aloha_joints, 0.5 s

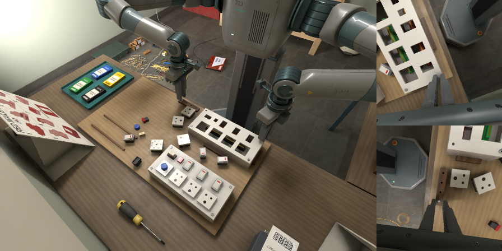R joints 95 37 -108 135 -98 77 9, 422 -142 57, 0 0 -100, 100 -1 0, 19. L joints 107 55 -116 135 88 -74 153, 437 264 86, 0 0 -100, -97 25 0, 7. Torso joints 710. Base. Camera 950 320 727, -48 -39 -79, -60 80 -3
[1.862, 0.958, -2.032, 2.351, 1.534, -1.300, 2.674, 0.06, 1.662, 0.640, -1.877, 2.350, -1.704, 1.343, 0.159, 0.15, 0.710, 0.000, 0.000, 0.000]

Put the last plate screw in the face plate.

[1.845, 0.957, -2.038, 2.350, 1.512, -1.292, 2.678, 0.00, 1.663, 0.640, -1.877, 2.350, -1.704, 1.343, 0.159, 0.15, 0.710, 0.000, 0.000, 0.000]
